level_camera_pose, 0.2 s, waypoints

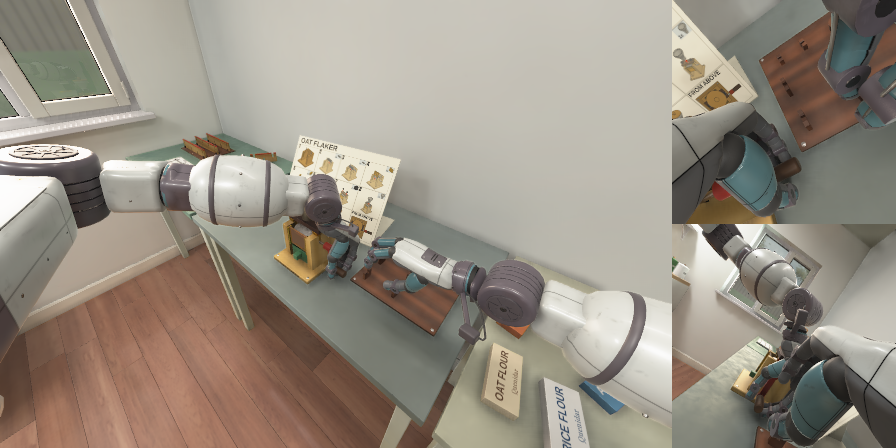R 105 445 399, -46 79 41, -59 -61 52, 45, tips 21 26 153, 30 91 155, 6 91 154. L 4 540 496, -22 94 -26, -59 -34 -73, 28, tips 22 -33 153, 30 -82 154, 6 -82 154. Base. Head 22 37. Camera 572, 0 60 80, 100 0 0
R526611350454579541441439552045t500500500i500500500m500500500 L501635374478594474441466427028t500500500i500500500m500500500 B500500500 E500500

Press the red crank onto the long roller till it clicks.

L501634374478594474441466427034t500504500i500496500m500495500 E499500
